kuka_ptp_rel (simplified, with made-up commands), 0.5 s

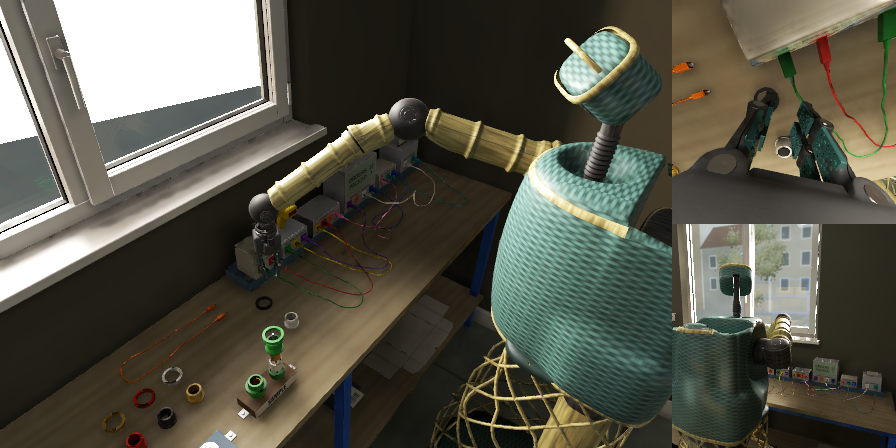R joints 106 -18 42 60 -44 -58 92, 797 298 127, 0 0 -100, -58 -82 0, 30. Torso joints 786. Camera -107 1064 1162, 51 -62 -59, -77 -64 1

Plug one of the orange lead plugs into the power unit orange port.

PTP_REL {A1 -1.97, A2 -1.23, A3 3.64, A4 -1.62, A5 -4.28, A6 -2.21, A7 30.18}
